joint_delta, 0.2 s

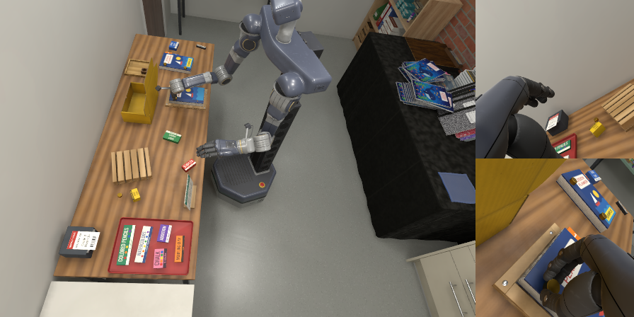R joints 26 25 -39 73 -21 -104 104, 469 -319 54, 0 -1 -100, -14 -99 1, 12, tips 17 34 124, 24 58 124, 6 63 125, -10 43 56, -22 42 51. L joints 29 8 17 127 54 -85 -39, 440 298 329, 56 -14 -82, -80 20 -57, 96, tips 15 12 123, 21 -106 124, 4 -106 125, -13 -107 122, -28 -104 102. Torso joints 666. Base. Camera 673 878 1322, -29 -45 -85, -93 34 14

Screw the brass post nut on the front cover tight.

R500498501501504498498488t498505498i499499499m500495498r500500500l500499500 L500500500499500500500500 B500500500
